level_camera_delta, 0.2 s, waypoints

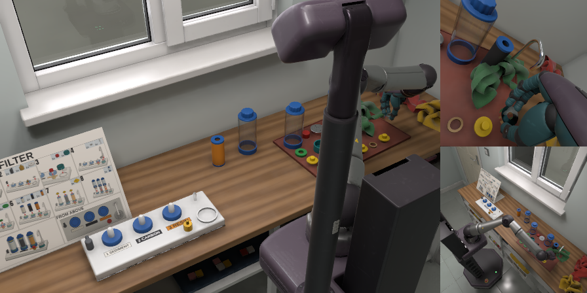R 556 945 1393, 0 100 1, -19 -1 98, 24, tips 15 26 124, 24 66 125, 6 66 125, -10 42 57, -22 42 51. Base. Camera 1868, -2 61 79, 100 4 0

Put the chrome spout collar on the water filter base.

R408464452499477500485t501511498i499495499m500494498r500500500l501500501 B500500500
